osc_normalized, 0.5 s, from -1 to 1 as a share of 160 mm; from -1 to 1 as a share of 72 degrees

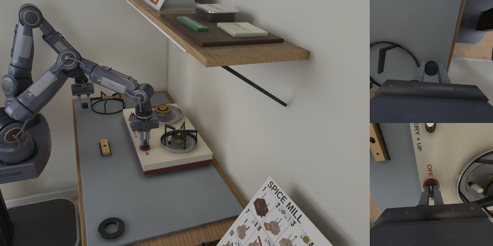R 571 -279 110, 0 0 -100, 100 0 0, 11. L 357 235 63, 0 0 -100, -100 0 0, 31. Base. Camera 335 -1343 827, 31 81 -50, 94 -34 4

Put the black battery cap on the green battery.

[0.007, -0.004, 0.009, 0.000, 0.000, 0.000, 0.59, 0.338, -0.574, 0.229, 0.002, 0.003, 0.028, 0.55, 0.000, 0.000, 0.000]
